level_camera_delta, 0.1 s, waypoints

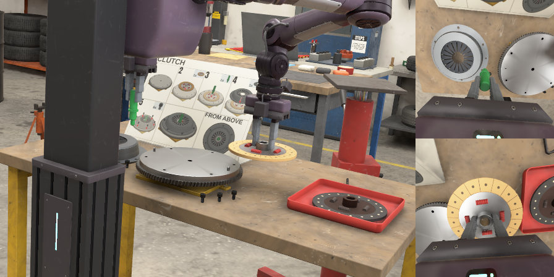R 180 383 1522, 0 100 0, 84 0 -54, 36. L -176 309 1623, 0 100 0, 85 0 -53, 21. Base. Camera 1296, 2 24 97, 100 -9 0

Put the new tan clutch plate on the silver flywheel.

R472500490500500501464 L499500501500500500479 B500500500
